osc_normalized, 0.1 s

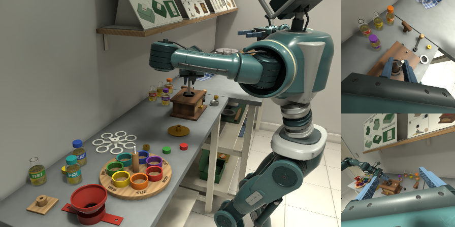R 354 -322 357, 70 71 -7, 71 -70 -4, 110. L 467 7 157, 44 -48 -76, -74 -67 0, 27. Base. Camera -213 1036 547, 55 -72 -42, -79 -61 1

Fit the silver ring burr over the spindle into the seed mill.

[0.000, 0.000, 0.000, 0.000, 0.000, 0.000, -1.00, -0.023, 0.035, 0.044, 0.000, 0.000, 0.000, 0.51, 0.000, 0.000, 0.000]
